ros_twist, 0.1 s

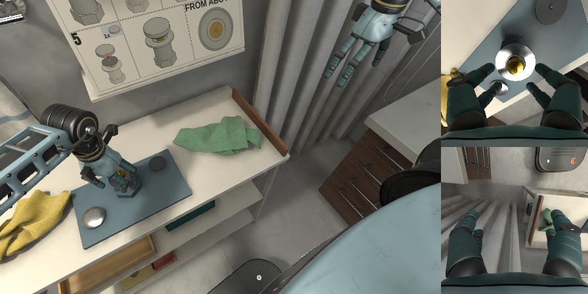R 348 -451 286, 0 0 -100, 0 100 0, 112, tips 19 -66 131, 19 66 131, -19 66 131, -19 -66 131. L 521 145 90, 0 1 -100, -72 -69 -1, 63, tips 19 40 130, 19 -39 130, -19 -30 130, -19 29 130. Base. Camera 144 81 630, 47 -33 -82, -58 -82 0

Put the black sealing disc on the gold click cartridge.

right_twist: {linear: {x: 0.000, y: 0.000, z: 0.000}, angular: {x: 0.00, y: 0.00, z: 0.00}}
right_gripper: {position: 0.112}
right_thumb: {thumb_x: 0.000, thumb_y: 0.000, thumb_z: 0.000}
right_index: {index_x: 0.000, index_y: 0.000, index_z: 0.000}
right_middle: {middle_x: 0.000, middle_y: 0.000, middle_z: 0.000}
right_ring: {ring_x: 0.000, ring_y: 0.000, ring_z: 0.000}
left_twist: {linear: {x: 0.017, y: -0.082, z: 0.086}, angular: {x: 0.01, y: 0.01, z: 0.61}}
left_gripper: {position: 0.052}
left_thumb: {thumb_x: 0.003, thumb_y: -0.032, thumb_z: 0.005}
left_index: {index_x: 0.000, index_y: 0.016, index_z: 0.002}
left_middle: {middle_x: 0.000, middle_y: 0.000, middle_z: 0.000}
left_ring: {ring_x: 0.000, ring_y: 0.000, ring_z: 0.000}
cmd_vel: {linear: {x: 0.000, y: 0.000}, angular: {z: 0.00}}
